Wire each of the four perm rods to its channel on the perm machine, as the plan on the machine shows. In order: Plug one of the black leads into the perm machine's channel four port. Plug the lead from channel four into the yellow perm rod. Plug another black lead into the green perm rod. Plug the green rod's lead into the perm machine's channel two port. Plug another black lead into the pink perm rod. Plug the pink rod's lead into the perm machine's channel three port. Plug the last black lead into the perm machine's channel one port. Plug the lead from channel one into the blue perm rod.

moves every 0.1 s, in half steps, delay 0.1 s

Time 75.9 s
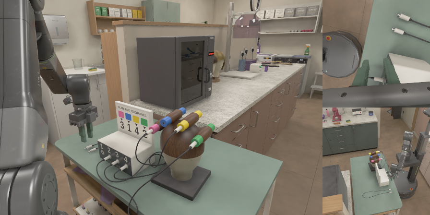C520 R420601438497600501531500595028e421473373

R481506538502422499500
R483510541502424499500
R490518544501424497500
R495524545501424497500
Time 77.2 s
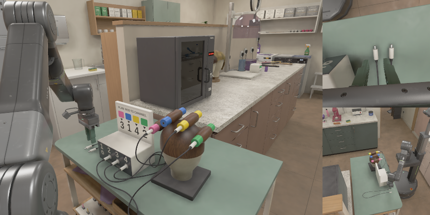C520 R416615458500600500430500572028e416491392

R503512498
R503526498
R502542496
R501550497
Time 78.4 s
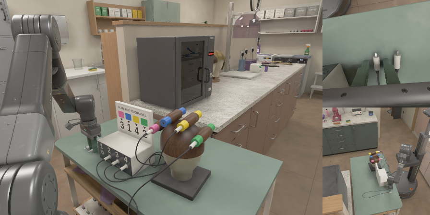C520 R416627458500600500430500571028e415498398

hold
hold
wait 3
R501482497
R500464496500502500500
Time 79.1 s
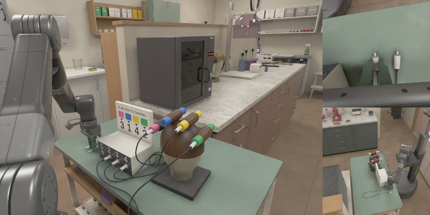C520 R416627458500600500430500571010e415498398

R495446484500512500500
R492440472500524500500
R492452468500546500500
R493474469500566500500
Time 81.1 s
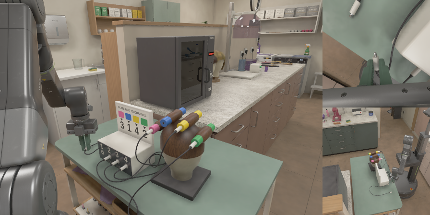C520 R418613436501600501600500494010e417480381

R516506476501574502500
R517508475500572500500
R527514479500554500500
R534520483500534500500
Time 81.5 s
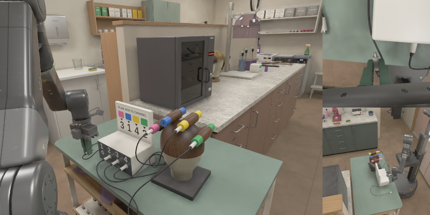C520 R421614432501600501586500448010e418479380

R535518495500516500500
R526512507
R514506508502500499500
hold
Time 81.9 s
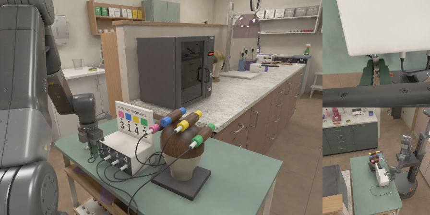C520 R428619432501600501576500435010e421481383

hold
hold
R503498505
R506498510
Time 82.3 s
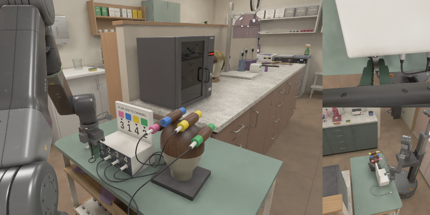C520 R428619432501600502576500435010e421481383

R510498513
R511498514
R513498513
R516498518
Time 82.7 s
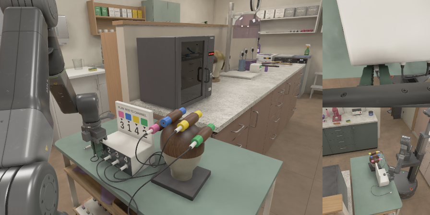C520 R429619434501600501576500435010e422482384

R516496518
R512496516
hold
R509498511
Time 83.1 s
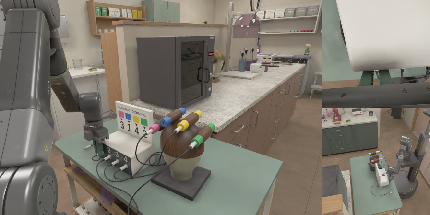C520 R431619436500600500576500435010e423483386

R504498502
R497498495
R496496493
hold
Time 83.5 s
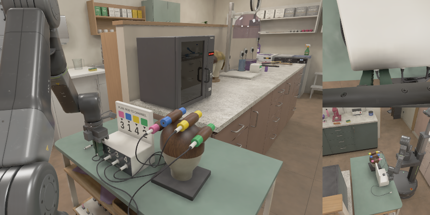C520 R431619436501600502576500435010e423482385

R499496494
hold
R499496494500500500518
hold
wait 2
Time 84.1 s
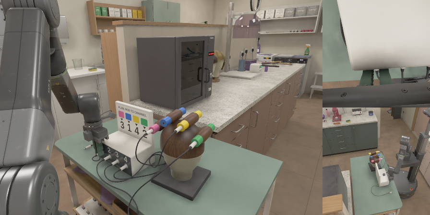C520 R431619436502600502576500435018e423482385

hold
hold
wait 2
R497484495
R489466493500498500500
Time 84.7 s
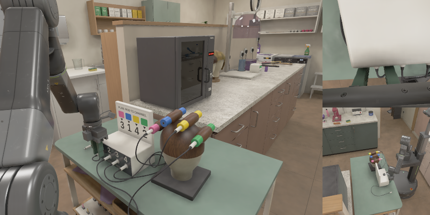C520 R430618435501600502576500435028e423482385

R473452495500484500500
R459450502500468500500
R455462507500448500500
R460478511498432501500
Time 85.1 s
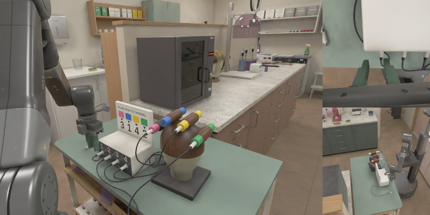C520 R426611435501600502582500442028e421477378

R466488514498426501500
R473492517500426500500
R477494519500424500500
R479498520500424500500
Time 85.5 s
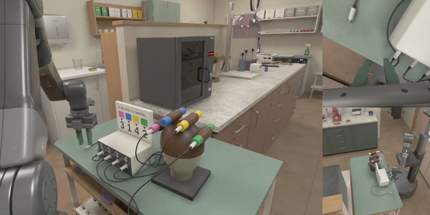C520 R417606438500600501600500496028e418477377

R482502521500426500500
R483502522500426500500
R486502523500424500500
R489504524500424500500
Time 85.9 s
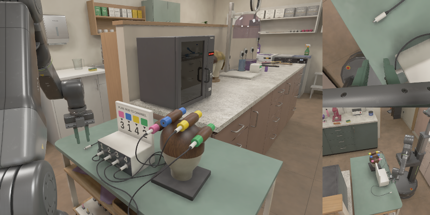C520 R413606443500600501586500550028e416479380

R490506525500424500500
R492506524500424500500
R493508523500426500500
R495508527500426500500
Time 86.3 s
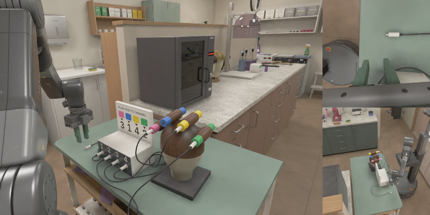C520 R410608449499600500545500590028e414483384

R495510527500424500500
R498510527502424499500
R497510530502424499500
R499512532500426500500
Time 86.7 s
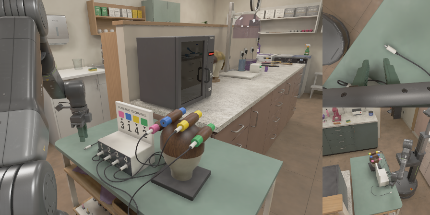C520 R409610455500600500489500599028e413487388

R499514532500430500500
R499514532502436499500
R500510526502454499500
R502506518500472500500
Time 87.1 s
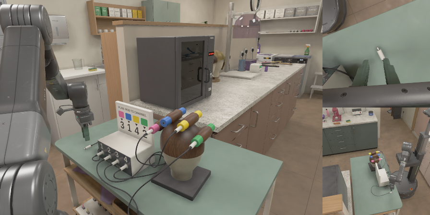C520 R409614463500600500440500580028e412493394

R501502506501486502500
R500500500
hold
hold
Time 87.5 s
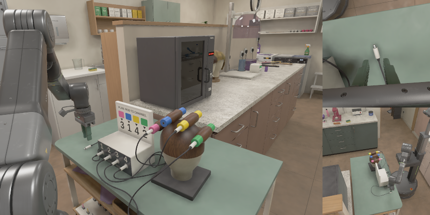C520 R409615465500600500430500571028e413495395

R499510498500494500500
R498526497500484500500
R498542497500478500500
R498550497500476500500
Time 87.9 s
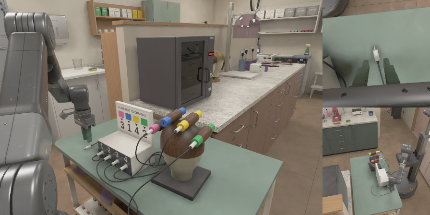C520 R408618465500600500426500567028e412497396

R499542498500484500500
R501528497
R501512497
hold
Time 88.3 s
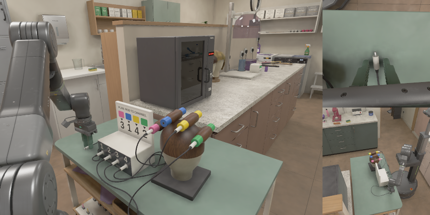C520 R408627465500600500419500558028e411502400

hold
R501498497500500500472
hold
hold
hold
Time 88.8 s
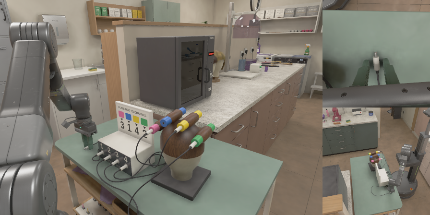C520 R408627465500600500419500558015e411502400

hold
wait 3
R499482498
R501464494
R501440476
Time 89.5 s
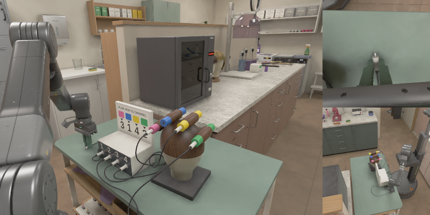C520 R408626465500600500419500558010e411501400

R501424452
R500424429500506500500
R503436411500516500500
R508442403500536500500
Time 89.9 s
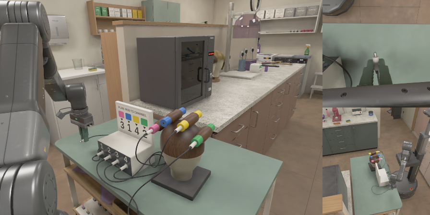C520 R408612456500600500420500560010e413488389

R516440405500556500500
R531442414498566501500
R545444425497572499500
R553448438497574499500
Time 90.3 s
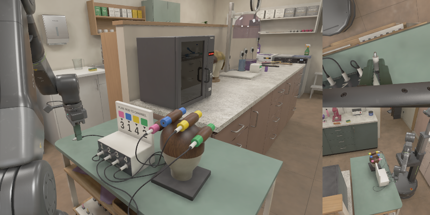C520 R411601438500600501442499581010e417473372

R561452450498574501500
R564458460500574500500
R566460466500574500500
R566462470500574500500
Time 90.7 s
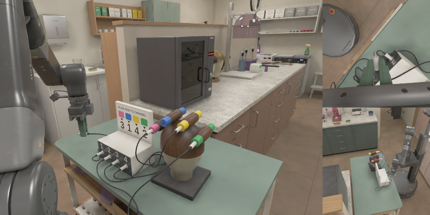C520 R425589425499600501501499600010e425465358

R568464474498574501500
R568468474498574501500
R567468472499574498500
R568470469499574498500
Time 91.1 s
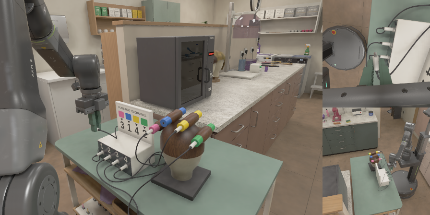C520 R439581419498600501554500584010e432461350

R569472466500574500500
R569474464500574500500
R570476461500572500500
R571478458499572498500
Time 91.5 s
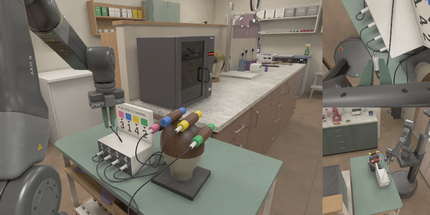C520 R452576413499600501588501548010e437458341

R574478452499574498500
R577482445500574500500
R579484439502572499500
R582488432499568498500
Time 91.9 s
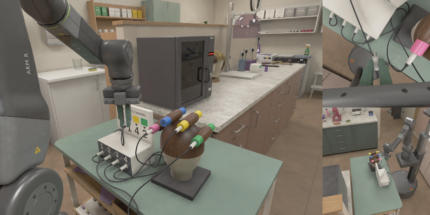C520 R470571402499600502599501487010e440457333

R581488433499560498500
R575490451499540498500
R565492471499520498500
R547496496499508498500
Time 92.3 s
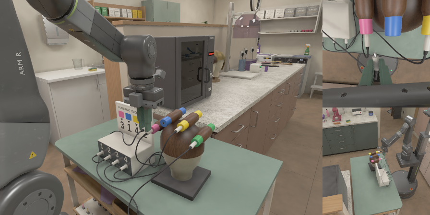C520 R488568388501600502584501446010e442456327

R529498513
R512500511
hold
R500498500
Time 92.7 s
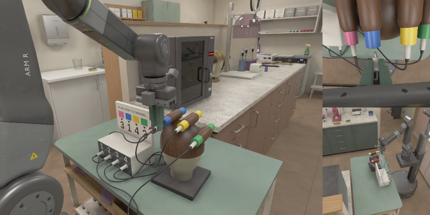C520 R495568389501600501582500443010e445457330

hold
hold
R503500505
R506500513
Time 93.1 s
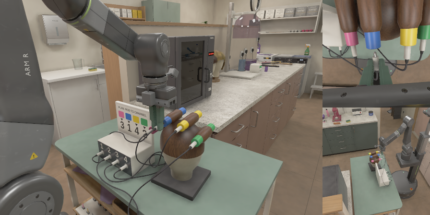C520 R495568389501600502582500443010e445457330

R508500516
R510498515
R510498513
R512498516
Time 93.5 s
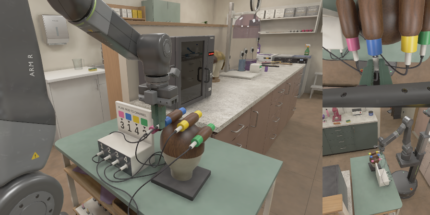C520 R496568392501600501582500443010e446457333

R513498518
R512500516
hold
hold
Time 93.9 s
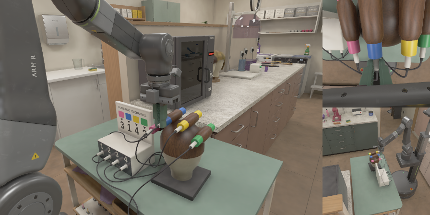C520 R497568393500600500582500443010e447458335

R503500505
R499500498
R498500497
hold
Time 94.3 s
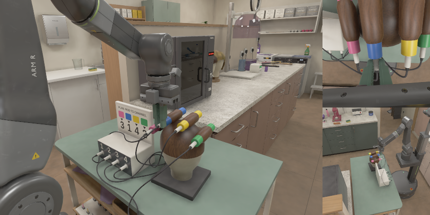C520 R497568393501600501582500443010e447458334

hold
R498498497500500500518
hold
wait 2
R499498498
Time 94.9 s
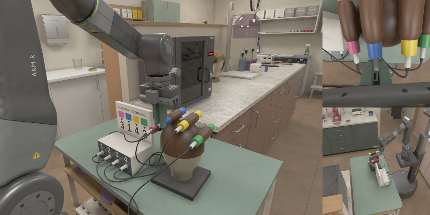C520 R497568393501600501582500443018e446457334

hold
hold
hold
R497482495
R492462491500500500540
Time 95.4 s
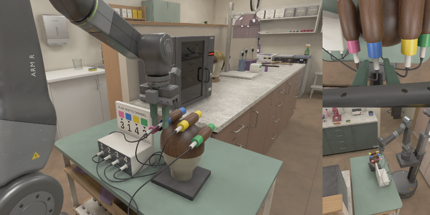C520 R497568393501600501582500443028e446457334

R479432489500502500540
R465410489498504501540
R450402491498508501540
R443402496499512503540
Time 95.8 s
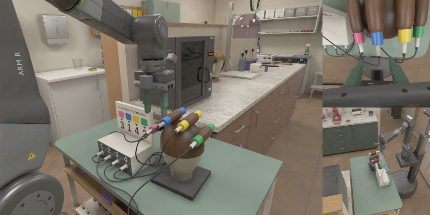C520 R493554391501600501582500442060e441456324

R442404498499514503531
R445412499498512501500
R456434501498508501500
R472458501
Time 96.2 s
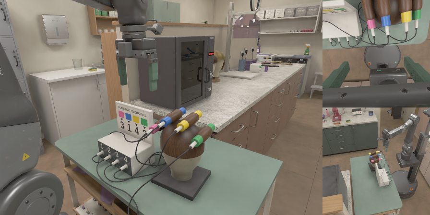C520 R482535391501600501576500436110e435455312

R488480500
hold
R500500500
hold
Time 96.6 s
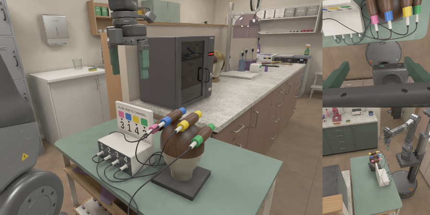C520 R477527391500600500575500434110e435455310

hold
hold
hold
R500502500
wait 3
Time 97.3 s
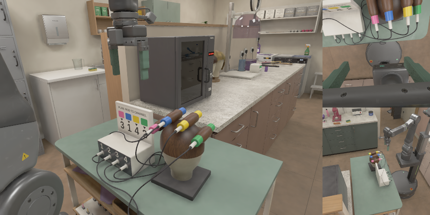C520 R477528391500600500575500434110e435455310

hold
hold
hold
hold
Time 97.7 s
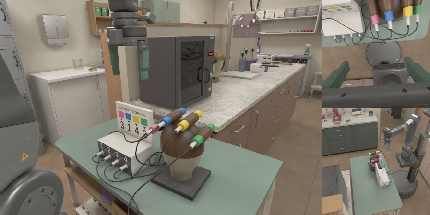C520 R477528391500600500575500434110e435455310

hold
hold
hold
hold
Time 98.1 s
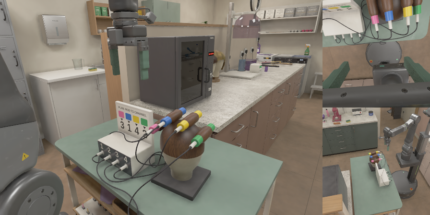C520 R477528391500600500575500434110e435455310

done
